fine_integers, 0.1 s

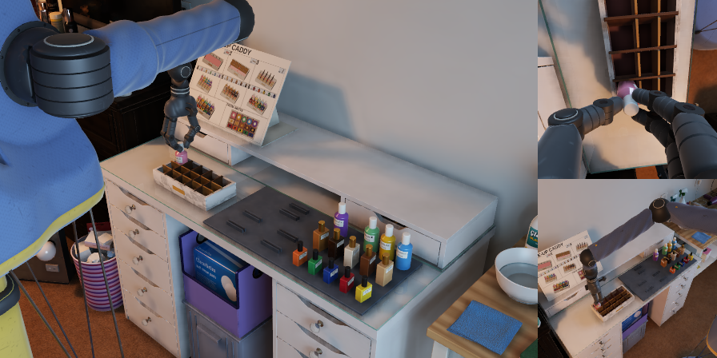R 803 182 123, -6 3 -100, -94 33 6, 10, tips 0 -17 176, 15 15 177, -15 16 178. Base. Camera -639 -1132 1136, 71 48 -51, 55 -83 -1
80291,18217,12305,18026,-25342,-825,1006,0,-1677,17580,1517,1549,17736,-1517,1610,17766,0,0,0

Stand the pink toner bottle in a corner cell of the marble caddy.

80283,18171,12142,18022,-25339,-818,1586,0,-2029,17579,1517,1951,17735,-1517,1963,17765,-2,0,-1
